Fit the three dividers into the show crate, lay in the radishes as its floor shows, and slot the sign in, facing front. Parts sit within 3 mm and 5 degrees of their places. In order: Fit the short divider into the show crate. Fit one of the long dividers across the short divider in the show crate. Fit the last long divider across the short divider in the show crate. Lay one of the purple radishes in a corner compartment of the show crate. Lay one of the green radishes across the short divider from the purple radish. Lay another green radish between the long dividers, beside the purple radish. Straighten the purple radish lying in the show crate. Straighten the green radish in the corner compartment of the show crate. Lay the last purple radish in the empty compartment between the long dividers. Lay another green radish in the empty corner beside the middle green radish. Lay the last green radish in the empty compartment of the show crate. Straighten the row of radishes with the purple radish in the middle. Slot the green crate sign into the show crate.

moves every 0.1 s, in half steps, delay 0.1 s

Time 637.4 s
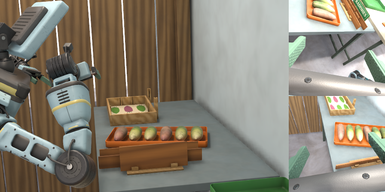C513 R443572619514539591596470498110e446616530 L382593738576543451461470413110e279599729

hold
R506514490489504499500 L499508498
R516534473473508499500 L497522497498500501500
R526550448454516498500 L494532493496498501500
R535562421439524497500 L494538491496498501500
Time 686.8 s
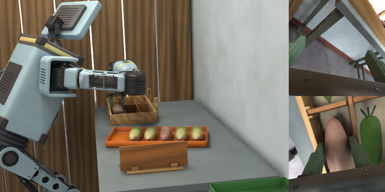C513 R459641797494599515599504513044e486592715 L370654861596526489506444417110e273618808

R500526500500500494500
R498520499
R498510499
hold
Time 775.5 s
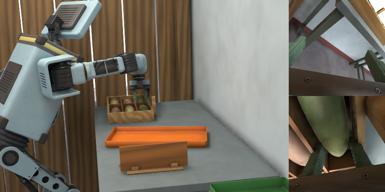C513 R489646838503595470600500509044e476579779 L370654861596526489506444417110e273617808

hold
hold
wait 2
R499502498
R501502496
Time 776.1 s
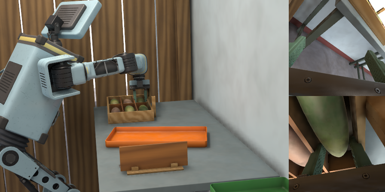C513 R489646839503595470600500509045e475579780 L370654861596526489506444417110e273617808

R500502494
R501502489
R501502487
R501500502
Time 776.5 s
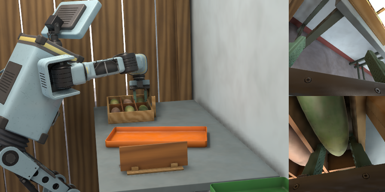C513 R489646838503595470600500510044e476579778 L370654861596526489506444417110e273617808

R500502506
hold
hold
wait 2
R498502494
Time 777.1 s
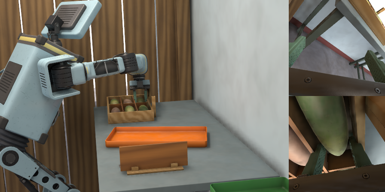C513 R489646838503595470600500509045e476579778 L370654861596526489506444417110e273617808

R499500488500500500460
R501500489500500500460
R501500496501500502460
R500500500499500502490
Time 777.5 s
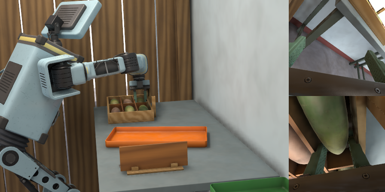C513 R489646836503595470600500510040e477579777 L370654861596526489506444417110e273617808

R500500500498500501490
R500500500500500500490
hold
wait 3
R500500500500500500510
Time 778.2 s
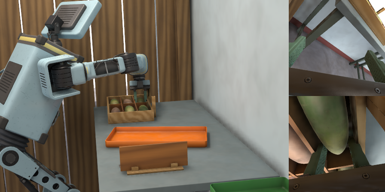C513 R489646836502595470600501510040e477579777 L370654861596526489506444417110e273617808

R500500500500500500503
R499500498
R501498496
R501486496
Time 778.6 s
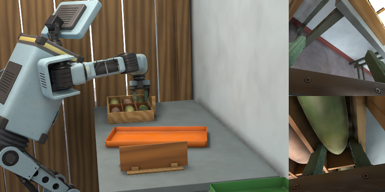C513 R489646836503595470600500510043e477579777 L370654861596526489506444417110e273617808

R499462498
R492444508506500498500
R480438526514500498500
R460448552525498500500
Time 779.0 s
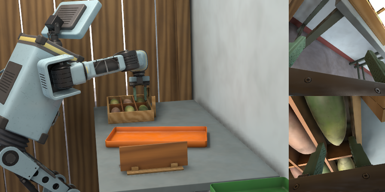C513 R488638836503596472600500509043e477575775 L370654861596526489506444417110e273617808

R440468578537498501500
R430488589536500503500
R431504582524500506500
R446520564514500507500
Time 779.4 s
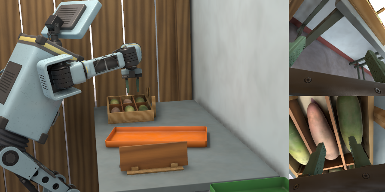C513 R477631851503600494599498510043e476572776 L370654861596526489506444417110e273617808

R468530537509500504500
R488526516
R497512505502500501500
hold
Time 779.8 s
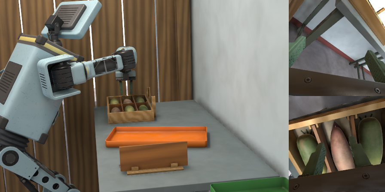C513 R469636861500600502600500510043e473575782 L370654861596526489506444417110e273617808

hold
R500512500500494500497
R500528500500490500500
R502538499
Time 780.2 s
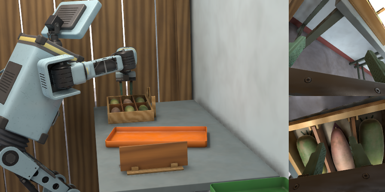C513 R468637861499600502599500512043e473576782 L370654861596526489506444417110e273617808

R502540499
R499536498
R500528500
R500516500
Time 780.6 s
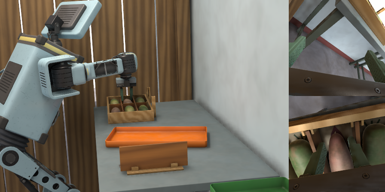C513 R469645861499600502599500514040e473581782 L370654861596526489506444417110e273617808

hold
hold
R500500500500500500460
hold
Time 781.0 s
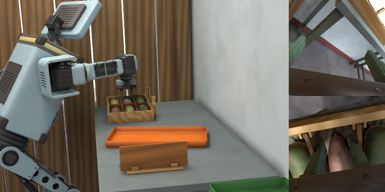C513 R469647861499600502599500514040e473582782 L370654861596526489506444417110e273617808

hold
hold
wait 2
R500500500500504500500
R500500500500506500500
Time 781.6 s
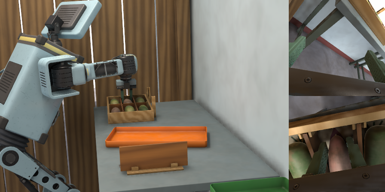C513 R469647861499600502599500514035e473582782 L370654861596526489506444417110e273617808

hold
R498500501500502500510
R498500501500502500504
R500496500
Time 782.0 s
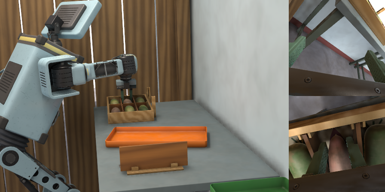C513 R469647861500600502599500512039e473582782 L370654861596526489506444417110e273617808

R500476500
R500452500
R501430496502500499500e502456493
R503420487
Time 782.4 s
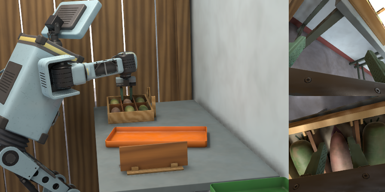C513 R468642861500600503599500511038e473579782 L370654861596526489506444417110e273617808

R504432460507498502500
R503454431511498503500
R506478405515498502500
R508494397517498502500
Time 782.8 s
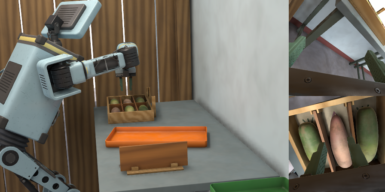C513 R469628852499600508599500512038e479570771 L370654861596526489506444417110e273617808

R507502399517498502500
R504506412513498503500
R501506434509498504500e513508416
R501502456507500502500e504502443
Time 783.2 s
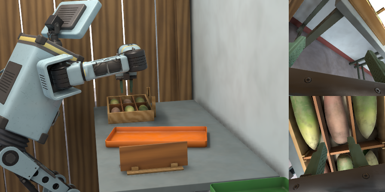C513 R471627831498598520599499513038e487572744 L370654861596526489506444417110e273617808

R501500479
hold
hold
hold
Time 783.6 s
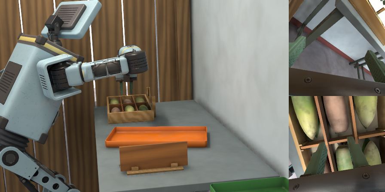C513 R471627825497597523599500513038e488572736 L370654861596526489506444417110e273617808

R477506506491500498503
R450514513483502498500
R430524518477504498500
R426532519474504496500
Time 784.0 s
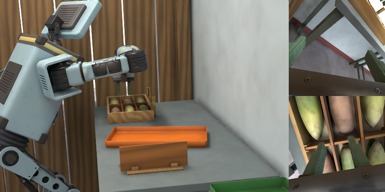C513 R465629827498598517599500513041e487571742 L370654861596526489506444417110e273617808

R446536514481504497500
R470536506489502499500
R490522501
hold
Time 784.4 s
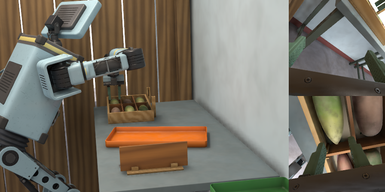C513 R453636830500600503599500510041e484572757 L370654861596526489506444417110e273617808

R500500500
hold
R500502500
R502512499
R501524498
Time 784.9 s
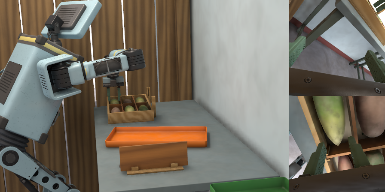C513 R453637830500600503599500510041e484572757 L370654861596526489506444417110e273617808

R499532498e501508502
R500534500e501510502
R500528500
R500520500
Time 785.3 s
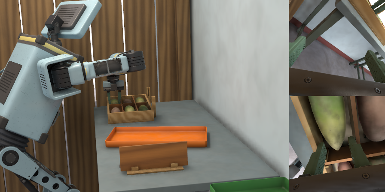C513 R453643829500600503599500510041e485575758 L370654861596526489506444417110e273617808

R500512500
hold
hold
hold
R500500500500500500460
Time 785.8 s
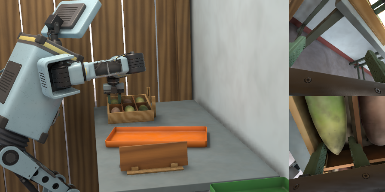C513 R453646829500600503599500510041e485576758 L370654861596526489506444417110e273617808

R500500500500500500460
R500500500500500500463
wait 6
R501500504
R502500506
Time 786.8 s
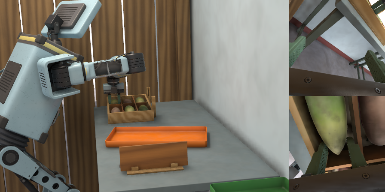C513 R453646829500600503599500510036e485576758 L370654861596526489506444417110e273617808

hold
R499500502500500500510
R498500501500500500505
R500500500
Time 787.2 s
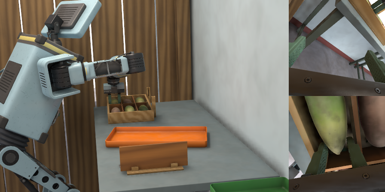C513 R453646830500600503599500510042e484577759 L370654861596526489506444417110e273617808

hold
R500494500
R500470500
R504444501
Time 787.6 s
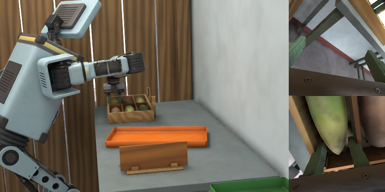C513 R453646830500600503599500510041e484576759 L370654861596526489506444417110e273617808

R521434503
R547440504
R585464509
R615488513
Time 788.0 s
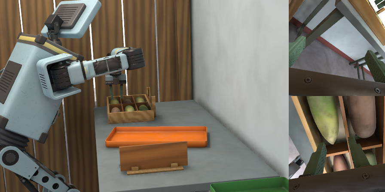C513 R459633831500600503599500510041e484570756 L370654861596526489506444417110e273617808

R622504516
R611510514
R575524509
R541532506
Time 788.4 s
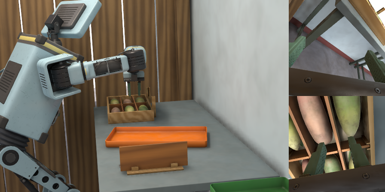C513 R484632833499600502599501510041e485573754 L370654861596526489506444417110e273617808

R515524502
hold
R500500500
hold
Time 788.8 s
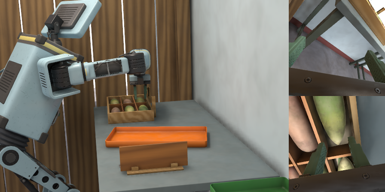C513 R489637834499600502599500510041e485576755 L370654861596526489506444417110e273617808

hold
hold
R501514502
R502528501
R502536499
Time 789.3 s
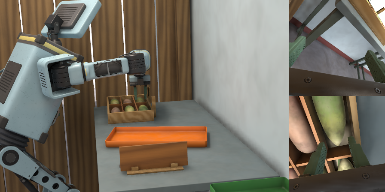C513 R489639834500600502599500510041e485576755 L370654861596526489506444417110e273617808

R500534500
R500528500
R500520500
R500510500
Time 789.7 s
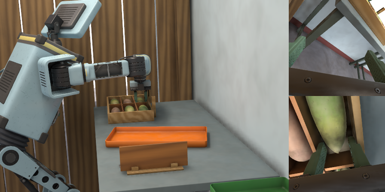C513 R489646834500600502599500510041e485580756 L370654861596526489506444417110e273617808

hold
R500500500500500500460
hold
hold
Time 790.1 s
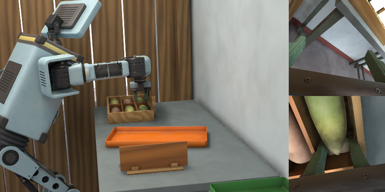C513 R489646834500600502599500510036e486581756 L370654861596526489506444417110e273617808

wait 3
R499500498
R499500496
hold
hold
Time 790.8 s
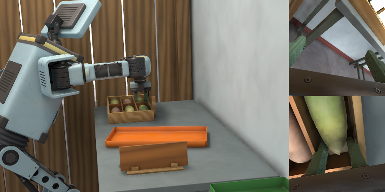C513 R489646834500600503599500510036e486581755 L370654861596526489506444417110e273617808

hold
R500500500500500500510
R500500500500500500504
R500486500
R500460500
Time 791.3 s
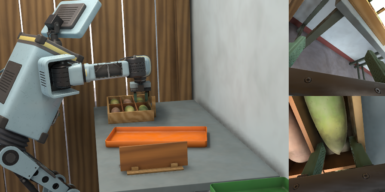C513 R489646833500600502599500510040e486581755 L370654861596526489506444417110e273617808

R501442487500502500500
R502440468502506499500
R504448437504512499500
R506460403506520498500
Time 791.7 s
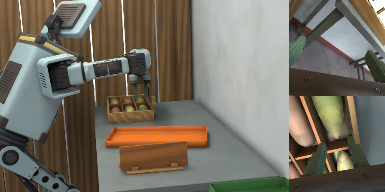C513 R490634829500600504600500507040e486576751 L370654861596526489506444417110e273617808

R508474382507524496482
R509482376509526494500e495492361
R508488374508526492500e480496361
R510492373506526490500e468498364
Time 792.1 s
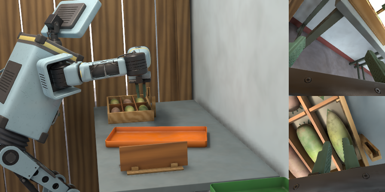C513 R491628803506599510599495488022e487573724 L370654861596526489506444417110e273617808

R510494371503526489500
R510492371503526489500
R510494371501528487500
R511494369498528486500
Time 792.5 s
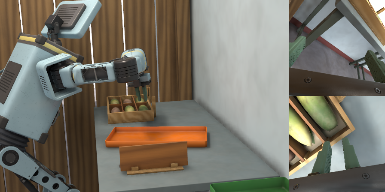C513 R494627774517598511594488468022e477574694 L370654861596526489506444417110e273617808

R511492369495526489500
R509492369494526491500
R509494369492528494500
R509494369493528496500
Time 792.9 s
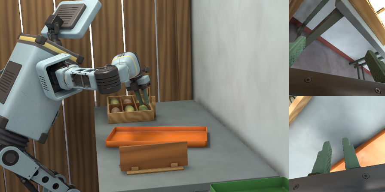C513 R496625745527596504584479450022e460580672 L370654861596526489506444417110e273617808

R507494368494526500500
R505494370496526501500e411532453 Le502500499
R505494370499526502500e413536461
R506494372503526503500e418532470
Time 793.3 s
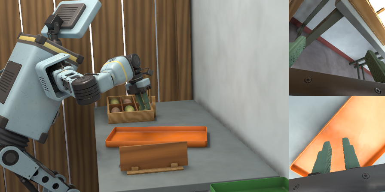C513 R497623716527596495572477435022e439586659 L370654861596526489506444417110e273617808

R504494373507524504500e427526480
R506492374509524504500e434522484
R506492374511524501500e444520490
R506494374514524498500e448516493
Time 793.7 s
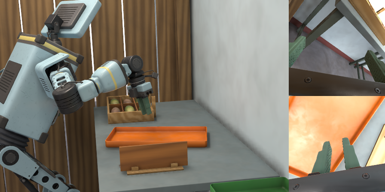C513 R498622687523597497559483421022e422593653 L370654861596526489506444417110e273617807

R506494374515524496500e460514496
R508492374514524496500e473516499
R509492376513524495500e485508500
R511492375513524493500e494502500
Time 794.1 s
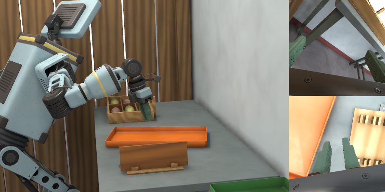C513 R499620659525597504543492410022e413597652 L370654861596526489506444417110e273617807

R510494373513526493500e504500501
R511496375510526491500e516492500
R512502379506524492500e523492502
R511506385502522493500
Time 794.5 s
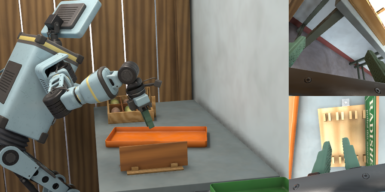C513 R500619631531595508525500403022e414596652 L370654861596526489506444417110e273617808

R509514409500518494500
R507522440499512496500
R506518467498508499500
R505508488
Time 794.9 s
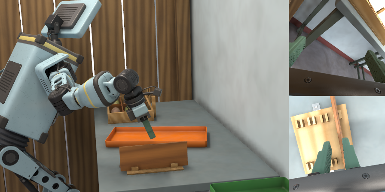C513 R501623614535593505514501401022e419594653 L370654861596526489506444417110e273617808

hold
hold
hold
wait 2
R502500501
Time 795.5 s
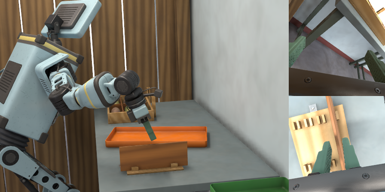C513 R501624613536593504513499401022e420594653 L370654861596526489506444417110e273617808

hold
hold
hold
R501522502e498516501
R501544502502498499500e492522502
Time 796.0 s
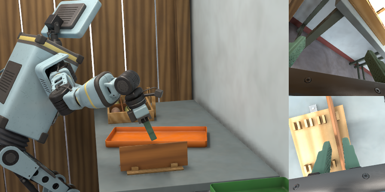C513 R501624614536593504513499401022e420594653 L370654861596526489506444417110e273617807

R498546501e492522502
R500538500
R500524500
hold
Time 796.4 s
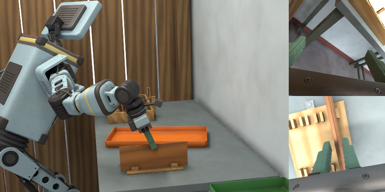C513 R501633614536593505514500401022e419598653 L370654861596526489506444417110e273618807

hold
R500500500500500500478
R500500500
hold
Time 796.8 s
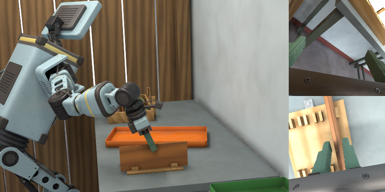C513 R501634614536593505514500401015e418598653 L370654861596526489506444417110e273618807

hold
hold
hold
R500472500
R499446504
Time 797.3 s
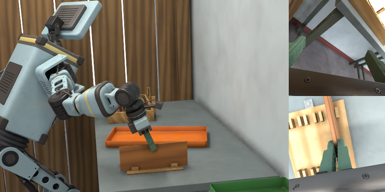C513 R501633614536593505514500401005e418598653 L370654861596526489506444417110e273618807

R501438527498494501500
R502442555498488501500e495494497
R501452589500482500500e483508498
R501462615500476500500e481512499
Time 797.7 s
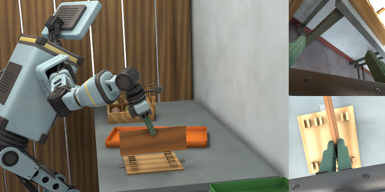C513 R502620622535593506520499402005e418595653 L370654861596526489506444417110e273618807

R500472628501474502500e487508499
R500480634502472501500e496510501
R500488634502472501500e502508501
R502488634502472501500e504490499
